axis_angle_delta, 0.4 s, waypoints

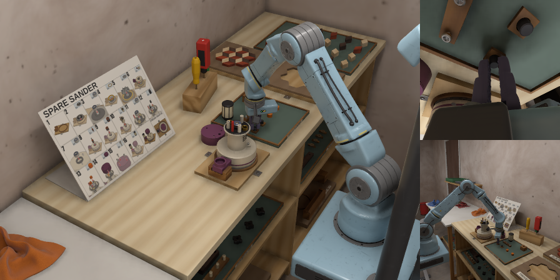R 539 -218 854, 0 0 -100, -71 -71 0, 10. Base. Camera -183 1172 1948, 44 -67 -60, -84 -54 -1

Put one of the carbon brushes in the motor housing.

position: 0.0 2.0 6.7; rotation: -0.43 0.02 -0.90 0.1; gripper: 0.0
